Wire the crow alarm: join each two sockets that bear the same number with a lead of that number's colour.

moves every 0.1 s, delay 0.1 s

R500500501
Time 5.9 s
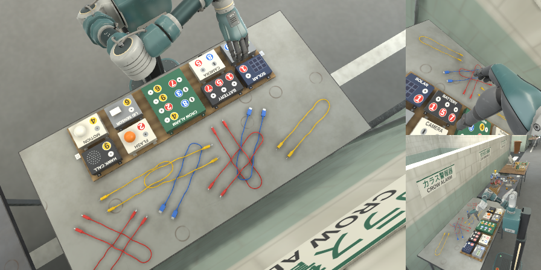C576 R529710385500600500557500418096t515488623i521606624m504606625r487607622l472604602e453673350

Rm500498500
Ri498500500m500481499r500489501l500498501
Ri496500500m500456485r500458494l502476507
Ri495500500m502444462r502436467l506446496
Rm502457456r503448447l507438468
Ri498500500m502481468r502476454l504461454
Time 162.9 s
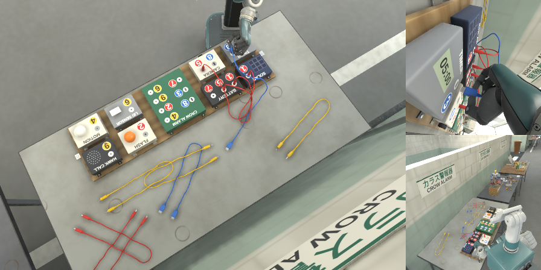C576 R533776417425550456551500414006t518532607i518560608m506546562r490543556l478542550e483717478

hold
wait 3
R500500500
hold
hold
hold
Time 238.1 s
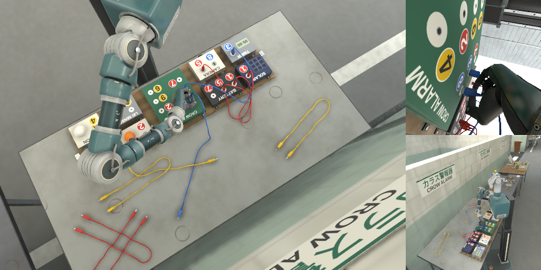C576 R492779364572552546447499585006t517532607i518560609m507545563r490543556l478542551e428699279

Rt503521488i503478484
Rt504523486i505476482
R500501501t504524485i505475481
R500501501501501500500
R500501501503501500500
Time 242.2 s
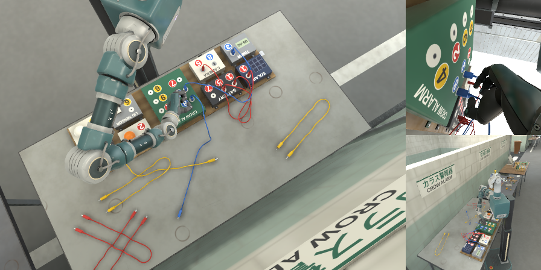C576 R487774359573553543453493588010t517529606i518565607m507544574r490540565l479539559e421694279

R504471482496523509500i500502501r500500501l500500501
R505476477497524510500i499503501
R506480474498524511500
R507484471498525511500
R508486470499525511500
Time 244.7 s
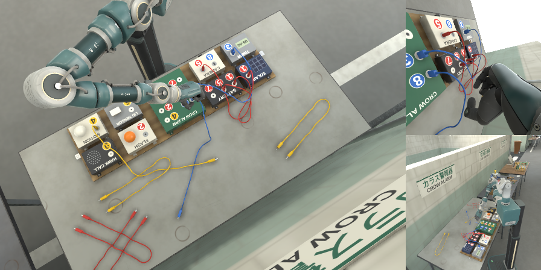C576 R497755352538588474563496577011t517528606i517565607m507543575r490540566l479539560e409656320

B485539499
B490528500
B495515500
hold
hold
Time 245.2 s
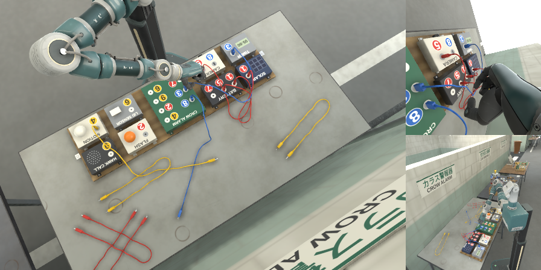C576 R497755369538588473564496577011t517528606i517565607m507543575r490540566l479539560e409656341

hold
hold
hold
hold
hold
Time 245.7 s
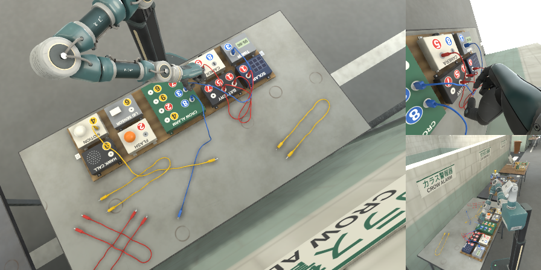C576 R497755368538588473563496577011t517528606i517565607m507543575r490540566l479539560e409656340

hold
hold
R503500486503510503500
R506500471507521507500
R508501465509525508500
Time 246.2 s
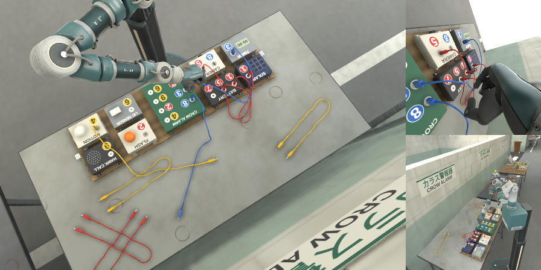C576 R498755363533590473571495570011t517528606i517565607m507543575r490540566l479539560e410656340

R508502465509526507500
R507502465510526506500
R506503465510525505500
R506505465511525504500
R507506465511525503500
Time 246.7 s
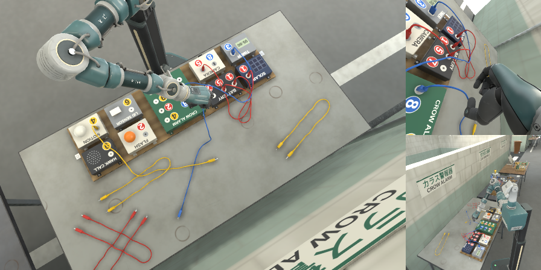C576 R501758345509598481596496529011t517528606i517565607m507543575r490540566l479539560e416652338

R506507466511525501500
R506508467511525500500
R505510467512525499500
R505511467511525499500
R505513468511525498500
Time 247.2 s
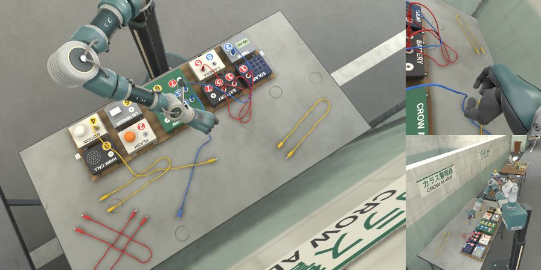C576 R504763326503600502598497482011t517528606i517565607m507543575r490540566l479539560e422655335

R505514469511525496500
R504516470510525495500
R503517470510525494500
R503520472509525493500
R503523475509525492500
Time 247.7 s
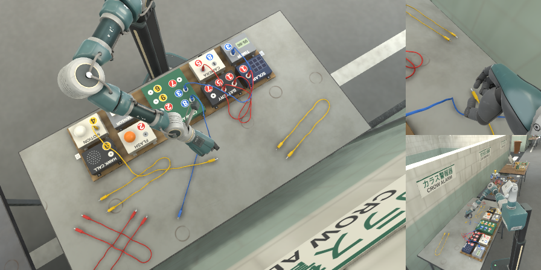C576 R507771310516597519579499439011t517528606i517565607m507543575r490540566l479539560e421668332

R504526478508525491500
R503528481507525491500
R503530486506525490500
R501530490505523491500
R499527495503517493500
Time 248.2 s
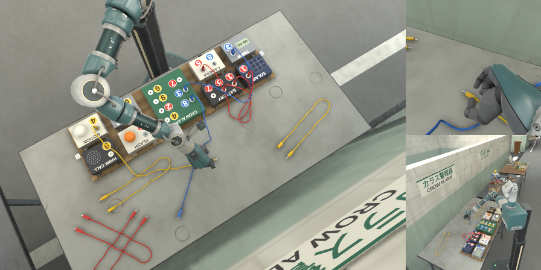C576 R510786299540589520544500410011t517528606i517565607m507543575r490540566l479539560e418691333

R499520498501510496500
R500511501500504498500
hold
hold
hold
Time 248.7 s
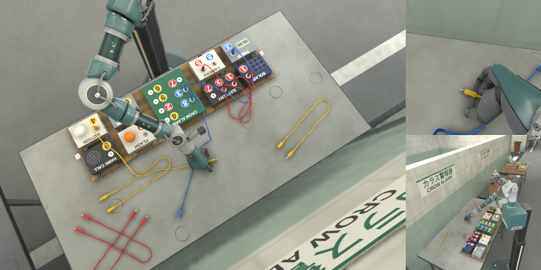C576 R511794297547587516532500405011t517528606i517565607m507543575r490540566l479539560e417704337

hold
hold
R499498501
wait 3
R500500501
R500501499500501500500
R501502498500502500500
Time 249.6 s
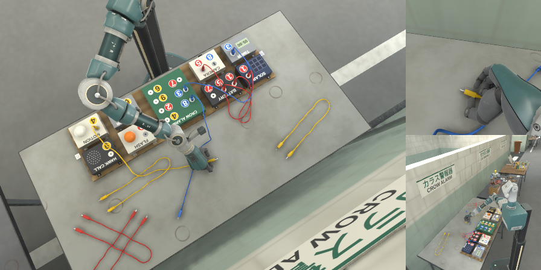C576 R511793297547587516532500405011t517528606i517565607m507543575r490540566l479539560e417704337

R501503497500502500500
R501503498
R500503500499501499500
R499504502
R499505502
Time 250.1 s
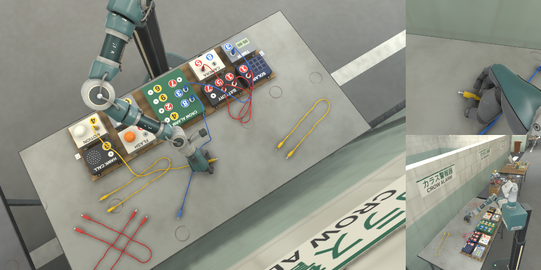C576 R512795295548586515530500405011t517528606i517565607m507543575r490540566l479539560e418707338

R500504501500500500500
R500504502
R499503502
R499504501
R499504501
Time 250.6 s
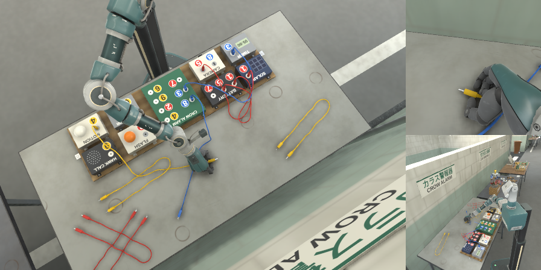C576 R511798296548586515530500405011t517528606i517565607m507543575r490540566l479539560e418710339

R499504501
R499499501
hold
hold
hold
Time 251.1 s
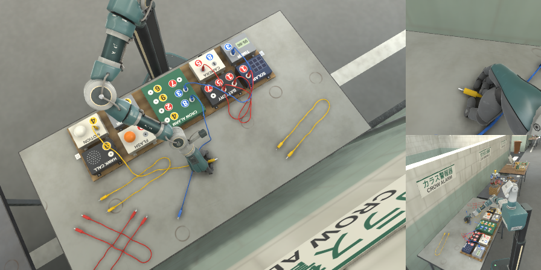C576 R511799295548586515530500405011t518528606i517565607m507543575r490540566l479539560e418710339

hold
hold
Rt500505500i501496500
hold
Ri501495500
Ri500496500
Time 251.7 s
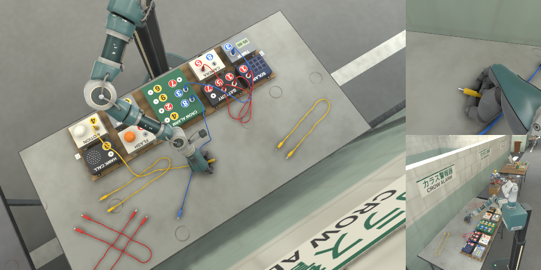C576 R511799295548586515530500404006t518532606i518562607m507543575r490540566l479539560e418710339

Rt500501500i500496500
Rt500502500i500496500
Rt500503500i501495500
Rt500499500i500500501
Rt500505497i501495497m500500498r500500499l500500499
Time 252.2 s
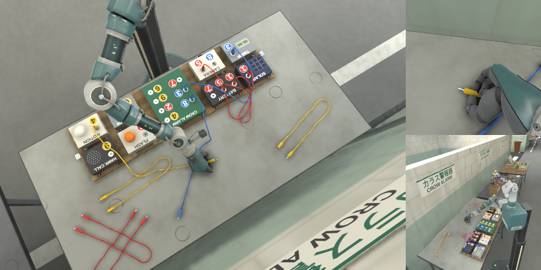C576 R511799295548586515530500404001t518534607i519557608m507543575r490540566l479539560e418710339

Rt501512494i502489493m500500497r500500497l501500497
Rt502517491i503484490
Rm500500497r500500497
Rt501513494i502488493m500500497r500500497l501500497
Rt500508496i501492495m500500497
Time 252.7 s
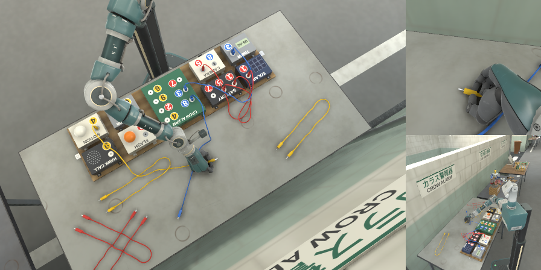C576 R511799295548586515530500404000t518535606i519556608m507544571r490540563l479539557e418710339

R500498502t501507497i501493496m500500497r500500497
R500496502m500500497r500500497l500500498
R499491501i501493496m500500497l500500498
R499483501t501507496m500500497r500501497l500501498
R499474503499497503500
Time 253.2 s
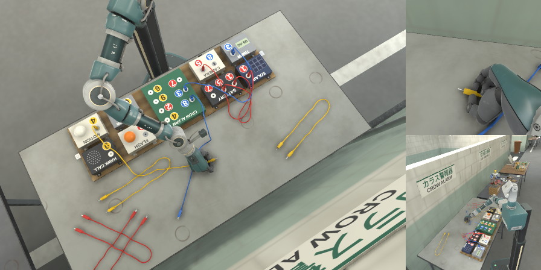C576 R511796295548586515530500404000t518535606i519556608m507544566r491540559l479539553e418709338

R498466504497491509500m500501497l500501499
R495461506495485513500t501509495i502491495r499501499l500501499
R492461508493482516500t501511494i502490494
R488463512491480517500t501512493i502488493r499501499l500501499
R485465516490479517500t502514492i503487492r500502499
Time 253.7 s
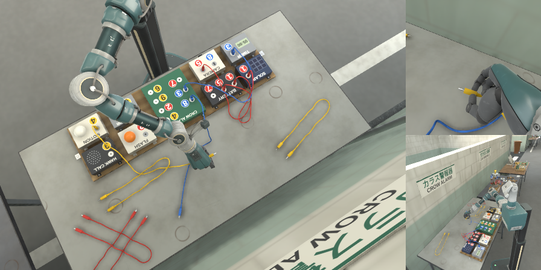C576 R508779298526595515550500414000t518535606i519556608m507545563r490542557l479541551e419687333

R484468519489479516500t502515492i503485491
R482471520487480515500t502516491i501485490
R480474522486480513500
R478477524486480512500
R476481526485480512500
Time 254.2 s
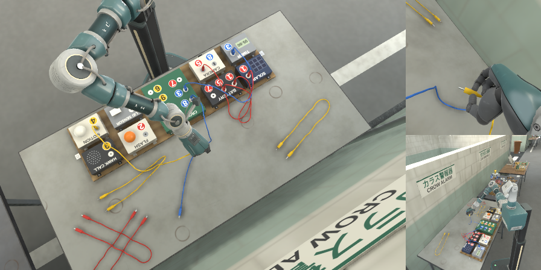C576 R498763306497600495579499439000t518535606i519556608m507545563r490543556l478541551e419662335

R475485526484480511500
R474489527483480509500
R473492528483480508500t502515492i503486491
R472496528482480507500t501512494i502489493
R472501528482480505500t502514493i503487492
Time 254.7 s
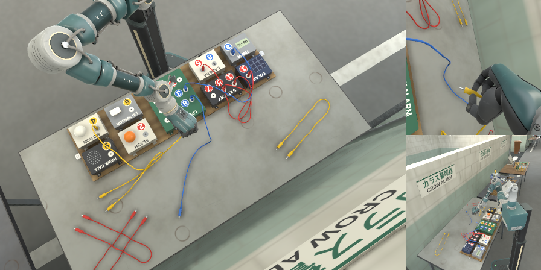C576 R483756319488591461596500472000t518535606i519556608m507545563r490543556l478541551e413648341

R473505528481480503500t502515491i503486490
R474510527481480502500t501512494i502489493
R477516526481479501500t501508496i502492495m500501499
R479522524481479500500
R482526520481480499500t502509495
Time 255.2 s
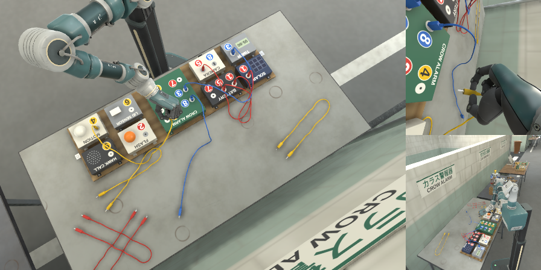C576 R470761331506571430600500509000t517535606i522556608m507545562r490543556l478541551e407651344

R487529515482480497500t502511494i499490494
R492529511485483496500t502512493i501489493m500500501
R496525508491489497500t502508496i502492496
R498517504495495499500t501507496i501493496
R500508502498498500500
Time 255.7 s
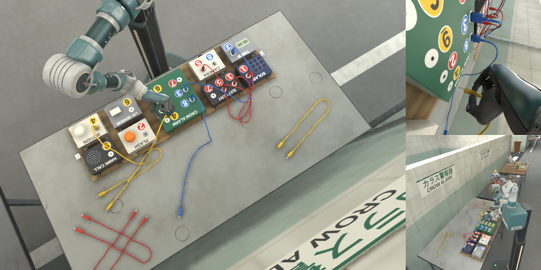C576 R465774336531551420593500536000t518535606i519556608m507546563r490543556l478541551e411671336

Ri501493496
hold
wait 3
R501500500
hold
hold
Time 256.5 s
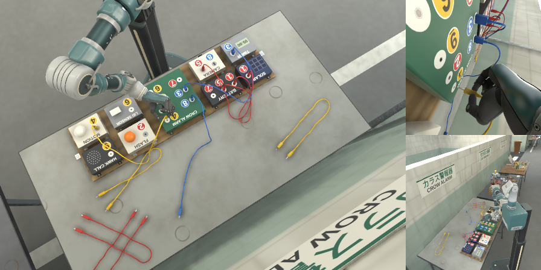C576 R465775336532550419593500537001t518535606i519556608m507546563r490543556l478541551e412674335

hold
R501503501496500501500
R501506501493500502500
R501505501494500502500
hold
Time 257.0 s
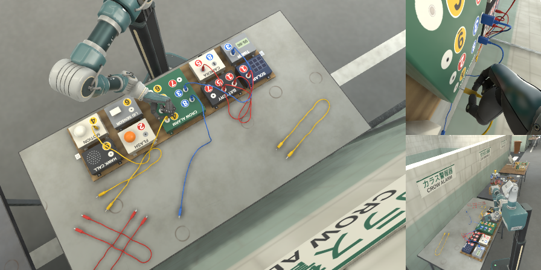C576 R466777336531545416593504537001t518535606i519556608m507546563r490543556l478541551e413677335

hold
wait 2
R500500500
R500503500
R501504500
R501503501
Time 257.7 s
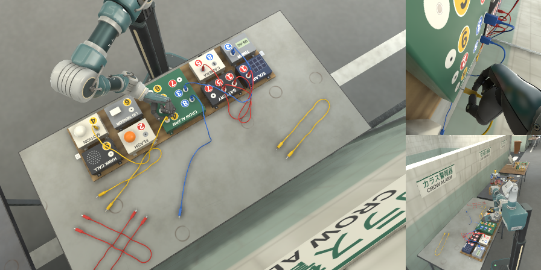C576 R466777336531545416593505536001t518535606i519556608m507546563r490543556l478541551e413678335

hold
hold
hold
hold
R499500502t500507497
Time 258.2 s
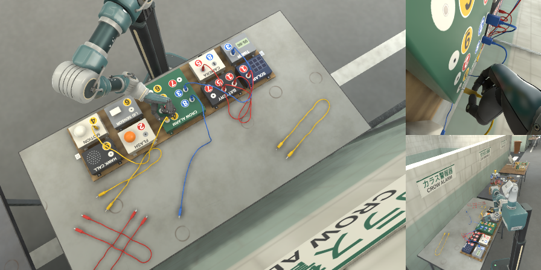C576 R466778336531545416593505536001t518535606i519556608m507546563r490543556l478541551e413679335

R497501503t499506497i501494496
R497501504t499505498i501494497
R497501504i501494497
Rt500506497i501493496
Rt501507496i502492495
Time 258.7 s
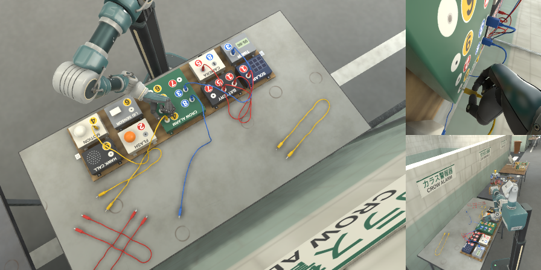C576 R465779337531545416593505536001t517535606i518557608m507546563r490543556l478541551e414680335

R500500501500500500500t501508496i502491495
Rt500509496i502490494
Rt500510495i502489493
Rt501513493i503487491m500499500
R500500500502500501500t502520487i504480485m500499501r500500501l500500501
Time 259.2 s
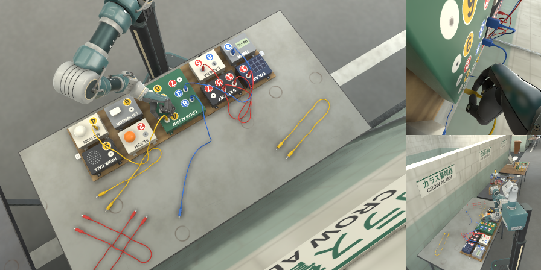C576 R465779337531545416593504536001t517535606i518557608m507546563r490543556l478541551e414680335

R501500500504500503500t503523484i505477482
R501500500505500504500t503524484
R500501500504500504500i505476481m500500499r500500499
R499503500503500502500l500500499
R499505500
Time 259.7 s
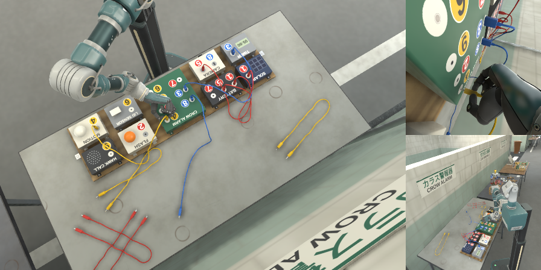C576 R465779337529551419593506537000t517536606i519557609m507545564r490543557l478542552e413676335

R499506500
R499506501
R499507501
R498508502
R498509502
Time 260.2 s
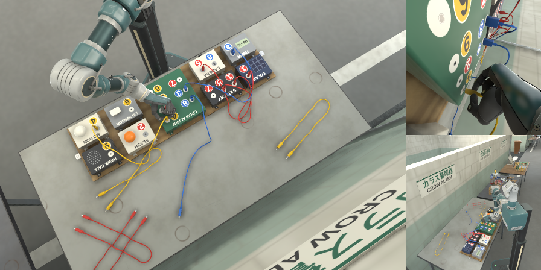C576 R465781337529552419593505537000t515537606i518557609m507545563r490543556l478542551e413678335

R498509501
R499508501
hold
hold
hold
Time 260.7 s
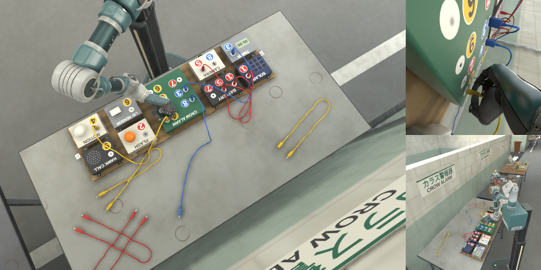C576 R465782337529552420593505537000t513537605i518557609m507545563r490543556l478542551e413679335

hold
R499502501
R499500501500500500500
R499501501
R499503501500500499500
R499504501
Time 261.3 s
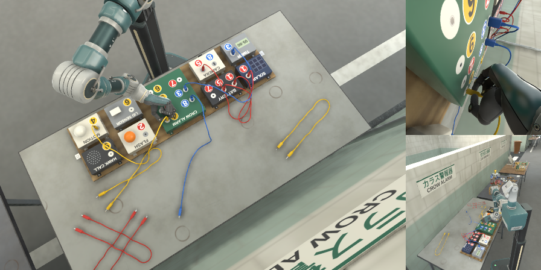C576 R465782337530552420593504537000t514537605i519557609m507545563r490543556l478542551e414679335

R499505501501499499500
R499506501
R499507501501500500500
R499508501
R499509501500500501500
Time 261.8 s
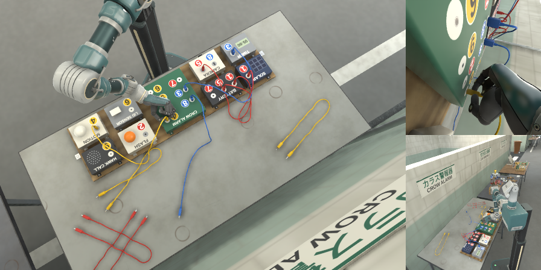C576 R465783337532552420593500537000t513537605i518557609m507545563r490543556l478542551e414680334

R499509501
hold
hold
R499505501
R499502501
R500500501
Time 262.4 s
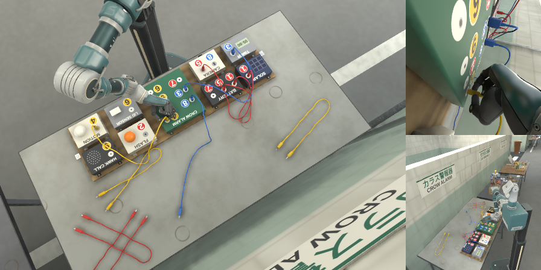C576 R465783337532551420593500537000t512537605i518557609m507545563r490543556l478542551e414681334

R500498501t506518489i504480486
R500498501t502506497i501493496
Rt499500500i500501500
Rt499499500
Rt499498500i500502500
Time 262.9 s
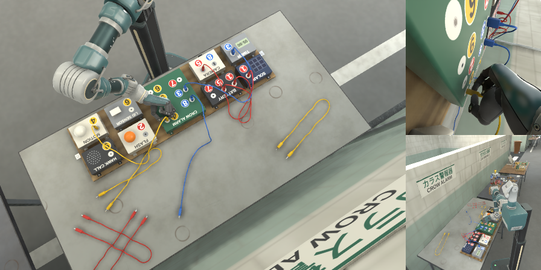C576 R465782337531552420593501537000t513537605i518558609m507545563r490543556l478542551e414680335

Rt500497499i500502499
Rt500494500i499506499m500500502r500499501l500499501
Rt502494501i499506499m500499506r500499502
Rt503497501i499503499r500498506l500499504
Rt504500501m500500506r500499504l501499504
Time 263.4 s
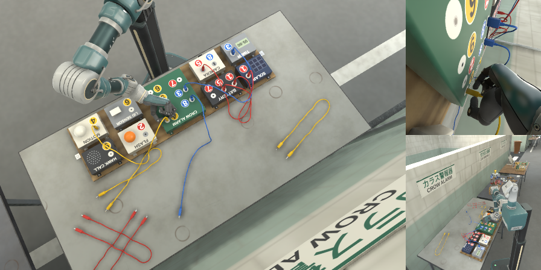C576 R465782337531552420593501537009t513530605i518564608m507544565r490542557l478541551e414680335

R499498503t503497501i500503500m499500506l501499506
R496493511t501496500i499504500r500498503
R494485519500501500500m500500504r500498504l501499504
R499474514503506501500t500498500l500500502
R506465502506513502500m500500501r500500502
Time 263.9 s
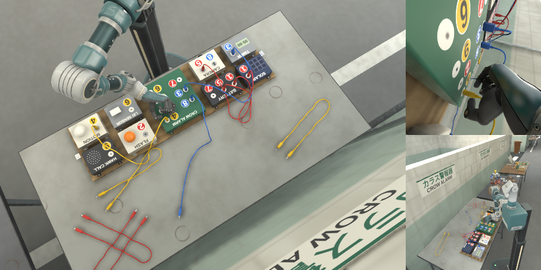C576 R463779340531552420593501537015t517526606i517568608m506544573r490539563l478539558e413678335

R515465494509519502500r500501501l500500501
R520470491511523502500r500501501
R524476489512525501500r500501501
R521483489510522500500
R512492494506512499500
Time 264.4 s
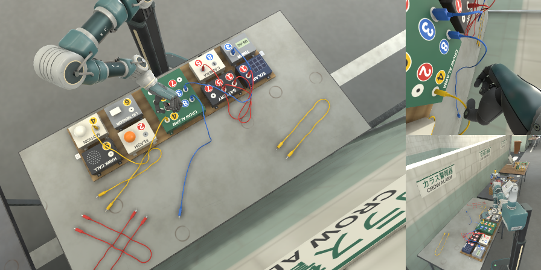C576 R470763338501566425600501503016t517526607i517569608m506544574r490540565l478539560e409663338

R504497498502504499500
R500500501
hold
B500500499
B504500493
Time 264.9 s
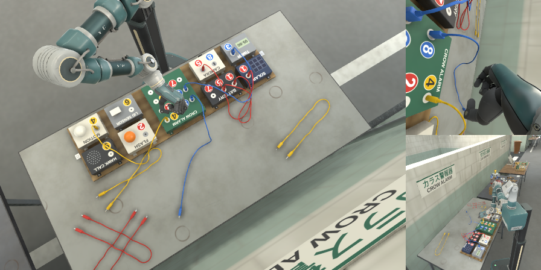C576 R473762336494570429600501492016t517525607i517569608m506544574r490540566l478539560e409663339

B511501481
B519501467
R502500500 B526501454
B532501443
B537501434
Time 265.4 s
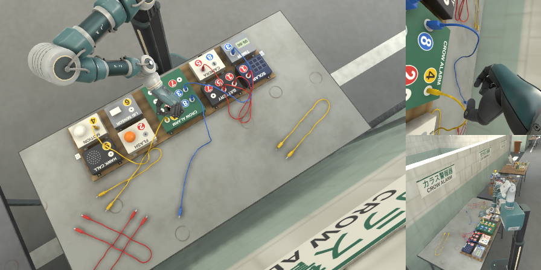C576 R468761333488570430599501483016t517525607i517569608m506544574r490540566l478539560e405663340

B540501428
B542500425
B542500425
B541500427
B538500431
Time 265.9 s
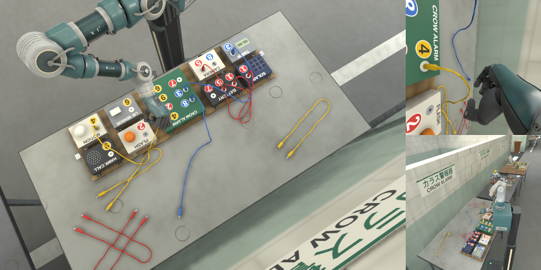C576 R455762323469570436591501458016t517525607i517569608m506544574r490540566l478539560e396663347

B534501438
B529501448
B522501459
B515500472
B508500485
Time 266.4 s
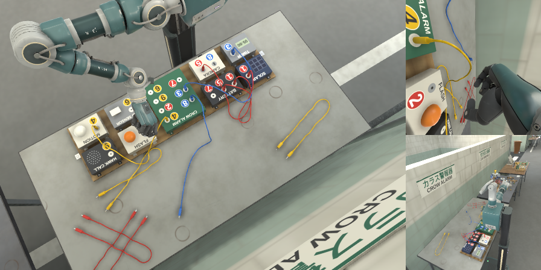C576 R442762318456570444579501439016t517525607i517569608m506544574r490540566l478539560e389663354

hold
hold
hold
hold
hold
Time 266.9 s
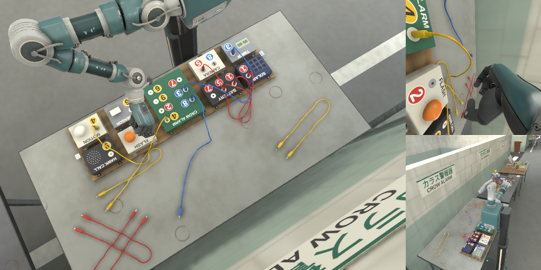C576 R440762318455570445578501437016t517525607i517569608m506544574r490540566l478539560e388663355

R507498487502510495500
R513496475505521490500
R516495469506525487500
R516496469505525486500
R516497470503524486500
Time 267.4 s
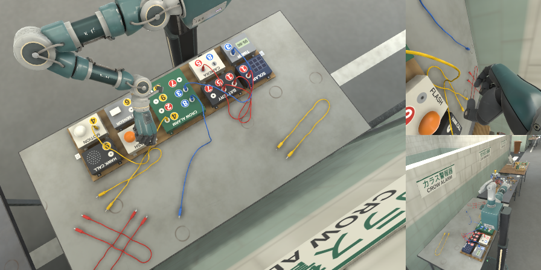C576 R444761309452579461561497420016t517525607i517569608m506544574r490540566l478539560e388669353

R516499471502524486500
R515500471502524486500
R515501471501524485500
R516502471500524485500
R515504471499524485500
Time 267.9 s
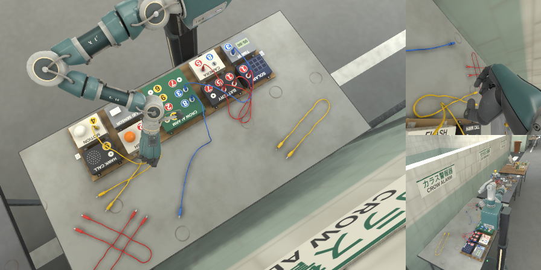C576 R452761294463592485518491402016t517525607i517569608m506544574r490540566l478539560e393682345

R515505472497524485500
R515506472496524486500
R515506473496524486500
R515507473495524486500
R514509473493524487500
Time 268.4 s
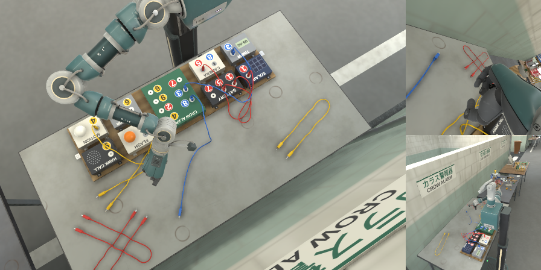C576 R462764278485599493470489405016t517525607i517569608m506544574r490540566l478539560e402694336

R514511474493524488500
R514512475492524488500e525521486
R515513475491525489500e527520486
R514514476491525490500
R513516477490525490500
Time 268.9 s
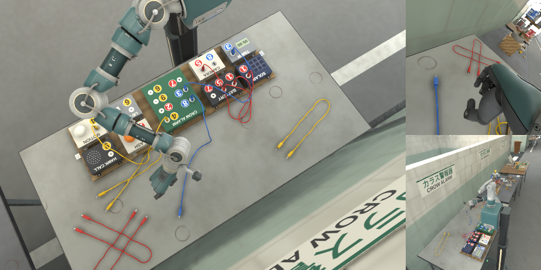C576 R470771263504598483429491430016t517525607i517569608m506544574r490540566l478539560e415706328

R512518478489525491500
R512520480490525493500
R512521482490525494500
R511521483489526495500
R509523486489526496500
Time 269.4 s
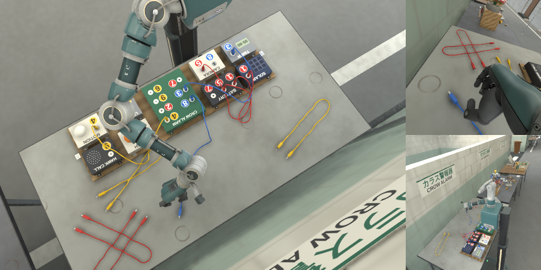C576 R477781250506593464404495471016t517525607i517569608m506544574r490540566l478539560e434719324

R508523488490525496500
R505521491493520497500
R503517494496515499500
R501509498498508500500
R501502501
